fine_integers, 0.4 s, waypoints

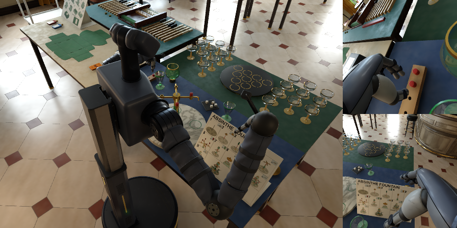R 330 -391 521, -1 50 -87, 100 0 0, 96, tips 15 -12 123, 21 106 124, 4 106 125, -13 107 122, -28 104 102. L 513 669 95, 0 -1 -100, -57 -82 1, 30, tips 15 -25 124, 23 -69 126, 6 -70 125, -10 -40 66, -21 -39 59. Base. Camera -268 -760 1193, 40 59 -70, 84 -55 2
33001,-39099,52111,-19227,-19286,-5096,9600,1502,-1213,12304,2109,10571,12422,399,10637,12530,-1251,10675,12161,-2813,10440,10220,51331,66916,9522,29916,-9324,-2,2965,1462,-2458,12432,2339,-6883,12569,594,-6963,12498,-964,-4012,6575,-2113,-3917,5925,0,0,0

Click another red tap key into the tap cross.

32980,-39159,52116,-19220,-19286,-5094,9600,1492,-1200,12307,2112,10562,12425,393,10631,12533,-1256,10665,12164,-2816,10434,10224,52056,67007,4664,30038,-9239,39,2961,1477,-2456,12430,2337,-6886,12567,592,-6965,12495,-970,-4027,6647,-2162,-3979,5877,0,4,2
